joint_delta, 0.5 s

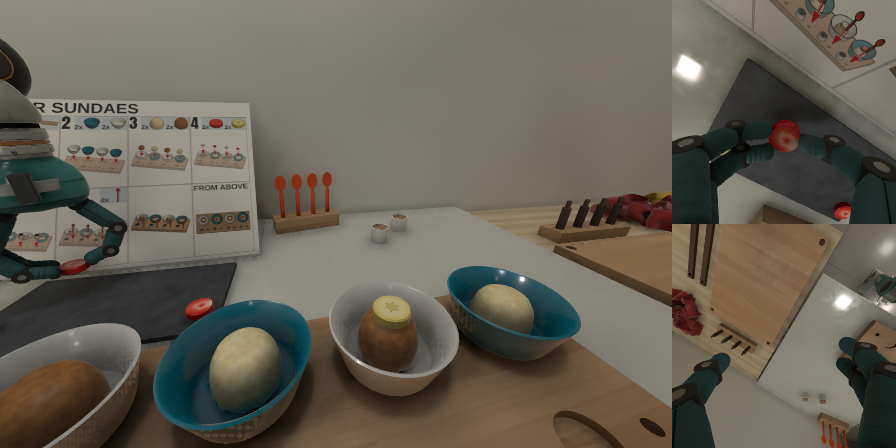R joints 62 135 -38 114 -62 89 70, 271 -503 347, 20 -17 -97, -47 85 -25, 112, tips 0 -65 145, 12 64 147, -12 63 147. L joints 88 56 -87 75 -82 75 -24, 548 259 44, 0 -1 -100, 49 -87 1, 23, tips 0 22 129, 12 -19 131, -12 -16 131. Torso joints 487. Base. Head -13 22. Camera 199 -21 221, 90 -21 -37, -23 -97 0

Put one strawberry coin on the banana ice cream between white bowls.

R500500500500500500500501t500500500i500500500m500500500 L546523489591514514576485t500496498i500504498m500501499 E500500
